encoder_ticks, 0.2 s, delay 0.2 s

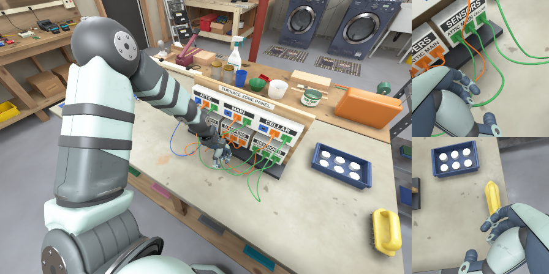R joints 160 23 -28 91 -35 -60 52, 466 -333 348, -20 79 -58, 59 -38 -72, 20, tips 14 17 90, 14 62 91, 5 37 63, -8 34 55. L joints 140 22 2 115 -7 -17 -11, 438 179 148, -44 -34 -83, -90 19 40, 20, tips 14 -17 90, 14 -62 92, 5 -36 62, -8 -34 56. Torso joints 828. Base. Head 33 48. Camera 121 43 680, 56 37 -74, 55 -84 0
3873,2313,1726,3085,1652,1369,2635,20,14,17,90,14,62,91,5,37,63,-8,34,55,3644,2302,2072,3361,1971,1850,1922,20,14,-17,90,14,-62,92,5,-36,62,-8,-34,56,828,0,0,2048,2424,2590

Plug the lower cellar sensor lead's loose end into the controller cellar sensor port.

3873,2313,1726,3085,1652,1369,2635,20,14,17,90,14,62,91,5,37,63,-8,34,55,3691,2264,2069,3414,2010,1808,1963,20,14,-17,90,14,-62,92,5,-36,62,-8,-33,55,828,0,0,2048,2423,2590
